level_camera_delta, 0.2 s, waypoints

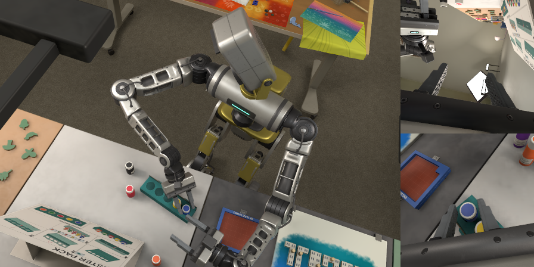R 44 1176 365, 32 69 -65, -90 0 -44, 38. L 26 1028 254, -83 1 56, -56 -18 -81, 70. Base. Camera 1240, 7 86 50, 100 -8 0

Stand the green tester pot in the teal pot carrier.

R499488503500501500500 L500500500
